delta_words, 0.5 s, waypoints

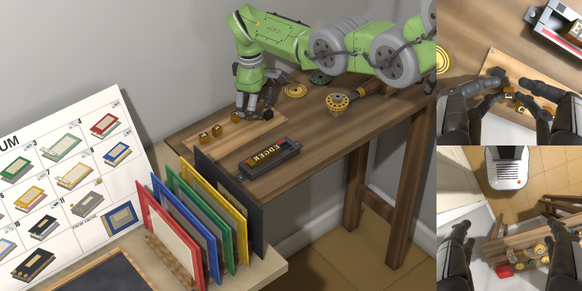R 451 970 1195, 0 100 0, -95 0 -30, 126, tips 18 -74 147, 18 74 147, -18 74 147, -18 -74 147. L 37 1175 1338, 7 100 -3, -46 0 -89, 26, tips 18 21 130, 18 -21 130, -18 -18 147, -18 18 147. Base. Camera 1210, -3 69 72, 100 5 0

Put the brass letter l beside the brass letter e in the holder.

R right 0 L up 9 open 1i500500500m500515495r500485495 B500500500
